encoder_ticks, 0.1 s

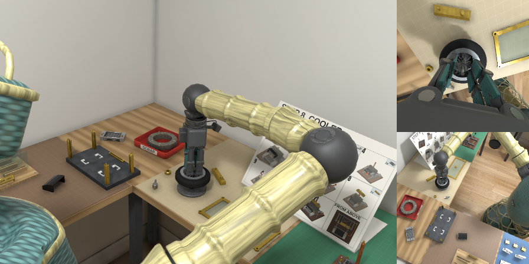R joints 126 44 59 103 113 81 -62, 732 -213 88, 0 0 -100, -92 -39 0, 33. Torso joints 422. Camera -397 -453 820, 87 18 -47, 23 -97 6
3477,2546,2722,3223,3337,2966,1340,33,422

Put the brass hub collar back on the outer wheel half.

3485,2545,2726,3219,3345,2975,1337,33,422
